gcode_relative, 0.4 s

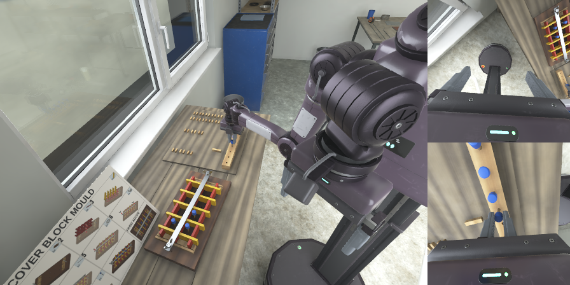R 79 -645 84, 0 0 -100, -49 87 0, 15. L 376 -24 520, 0 0 -100, 0 -100 0, 110. Base. Camera 602 56 854, -38 -64 -66, -84 55 -5

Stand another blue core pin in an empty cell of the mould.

T1 G91 G1 X-0.1 Y-0.7 Z5.3 A0.0 B0.0 C0.0 S0.2
